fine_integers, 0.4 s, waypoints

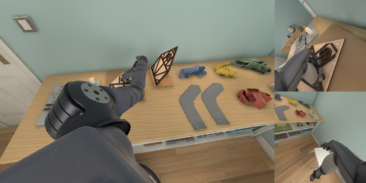R 324 -488 408, 0 0 -100, 100 0 0, 96, tips 15 -12 123, 21 106 124, 4 106 125, -13 107 122, -28 104 102. L 397 623 12, -9 -7 -99, 88 -48 -5, 5, tips 17 -31 105, 19 -58 107, 7 -44 69, -10 -41 61, -22 -40 55. Base. Head 55 50. Camera 94 62 654, 37 53 -77, 82 -58 0
32415,-48793,40837,-22207,-22211,-2,9600,1493,-1204,12306,2112,10565,12424,394,10633,12532,-1255,10669,12163,-2816,10436,10223,39706,62279,1152,26860,15959,-1775,461,1731,-3121,10538,1851,-5757,10692,661,-4407,6857,-969,-4140,6091,-2159,-4036,5525,0,0,0,9564,8736

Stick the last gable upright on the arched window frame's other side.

32446,-48704,40880,-22212,-22215,5,9600,1492,-1200,12307,2112,10562,12425,393,10631,12533,-1256,10666,12164,-2816,10434,10224,40217,62014,1739,26667,15829,-1609,771,1741,-3066,10597,1783,-6040,10784,655,-4405,6894,-976,-4107,6101,-2125,-3982,5561,-2,0,0,9393,8714
